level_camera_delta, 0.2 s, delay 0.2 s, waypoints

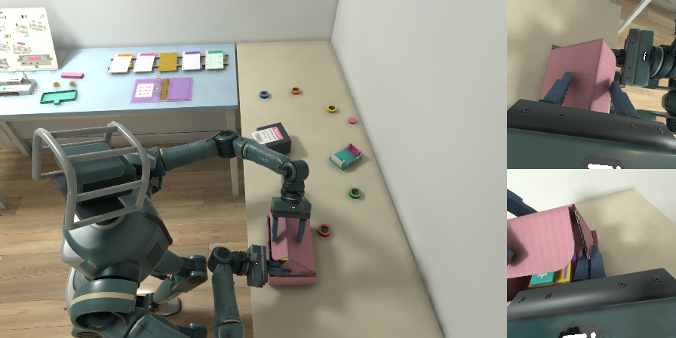R 99 997 434, 93 36 2, 3 -2 -100, 2. L 100 934 507, -9 81 -58, -99 -11 -1, 66. Base. Camera 1090, 0 77 64, 100 0 0

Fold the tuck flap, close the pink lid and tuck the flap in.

R499501501499498500498 L498495500500500502499 B500500500
